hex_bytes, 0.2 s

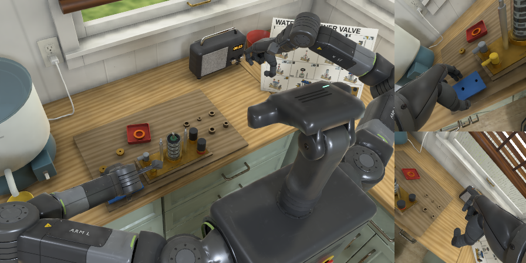R 227 690 865, 0 100 0, -67 0 75, 31, tips 16 15 107, 16 78 108, 6 44 74, -10 40 66, -21 39 60. L -194 956 585, 0 100 0, 53 0 -85, 63, tips 15 -8 125, 24 -86 125, 6 -85 126, -10 -40 66, -21 -39 59. Base. Camera 994, 3 75 66, 100 -5 0

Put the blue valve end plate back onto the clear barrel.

800800800800800800ADF8008008008008008008008008008008008008008008007FF80383380D80E7FF5DB80080080080080080080080E7FA800800800800800800800800800
